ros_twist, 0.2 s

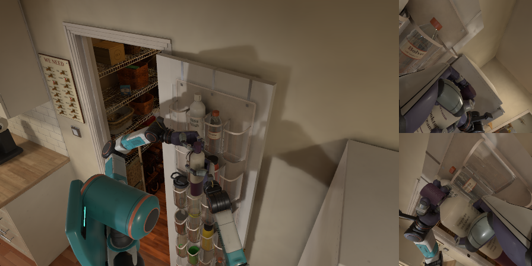R 335 226 1678, -60 80 0, 80 60 1, 42, tips 16 17 121, 21 81 123, 3 66 122, -13 72 119, -28 91 104. L 352 204 1773, 20 -98 0, -98 -20 0, 22, tips 14 -24 122, 23 -61 123, 6 -61 123, -8 -29 64, -17 -31 57. Camera 87 -592 2395, 26 79 -55, 95 -30 2

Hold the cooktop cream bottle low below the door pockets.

right_twist: {linear: {x: 0.000, y: 0.000, z: 0.000}, angular: {x: 0.00, y: 0.00, z: 0.00}}
right_gripper: {position: 0.028}
right_thumb: {thumb_x: 0.000, thumb_y: 0.000, thumb_z: 0.000}
right_index: {index_x: 0.003, index_y: 0.003, index_z: 0.005}
right_middle: {middle_x: 0.000, middle_y: 0.000, middle_z: 0.000}
right_ring: {ring_x: -0.001, ring_y: 0.011, ring_z: -0.002}
right_little: {little_x: 0.000, little_y: 0.000, little_z: 0.000}
left_twist: {linear: {x: 0.000, y: 0.000, z: 0.000}, angular: {x: 0.00, y: 0.00, z: 0.00}}
left_gripper: {position: 0.007}
left_thumb: {thumb_x: 0.000, thumb_y: 0.000, thumb_z: 0.000}
left_index: {index_x: 0.000, index_y: 0.000, index_z: 0.000}
left_middle: {middle_x: 0.000, middle_y: 0.000, middle_z: 0.000}
left_ring: {ring_x: 0.000, ring_y: 0.000, ring_z: 0.000}
left_little: {little_x: 0.000, little_y: 0.000, little_z: 0.000}
